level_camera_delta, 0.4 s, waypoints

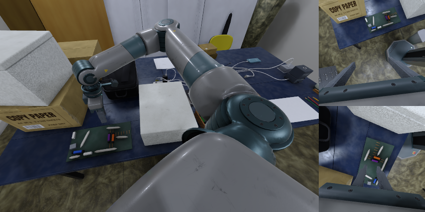R -283 503 325, -13 99 -5, 34 -1 -94, 36. L -519 335 -139, 1 95 30, 100 0 -1, 128. Base. Head -45 52. Camera 1448, 0 79 62, 100 0 0

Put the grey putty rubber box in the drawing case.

R359573446501500501500 L500500500 B500500500 E501499
